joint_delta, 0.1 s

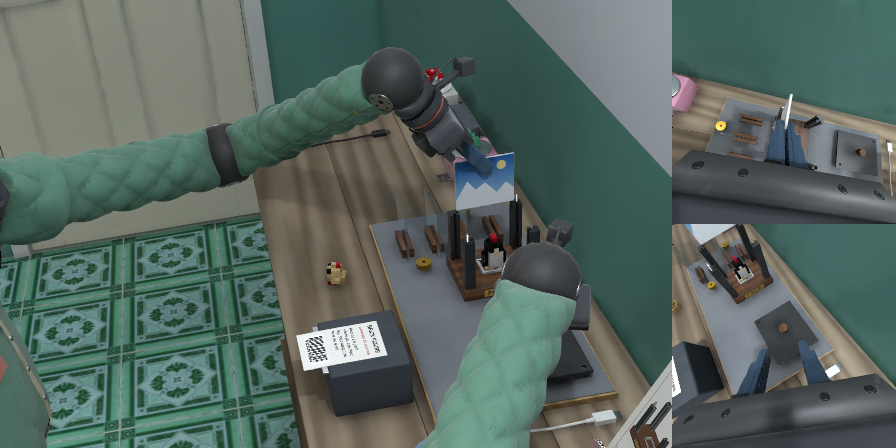R joints 94 41 -90 101 -79 53 -14, 842 -37 910, 21 59 -78, 94 -33 0, 40. L joints 63 44 -42 112 -133 98 47, 847 271 975, 63 3 -78, 4 -100 0, 2. Torso joints 490. Camera 518 -1003 1732, 6 84 -54, 99 -14 -9

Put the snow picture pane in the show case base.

L495501499501498496501498
